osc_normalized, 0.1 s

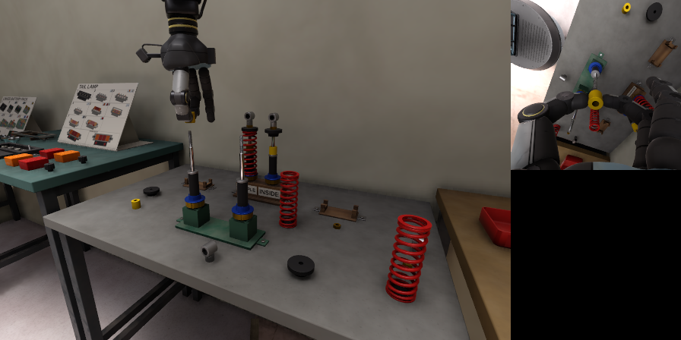R 657 124 274, 0 0 -100, 94 35 0, 18, tips 0 -22 157, 30 95 176, 0 19 160, -30 95 176. Camera 141 -244 343, 89 35 -30, 37 -93 0

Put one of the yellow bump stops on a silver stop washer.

[-0.001, -0.009, 0.000, 0.000, 0.000, 0.000, 0.95, 0.000, 0.000, 0.000, 0.000, 0.000, 0.000, 0.000, 0.000, 0.000, 0.000, 0.000, 0.000]
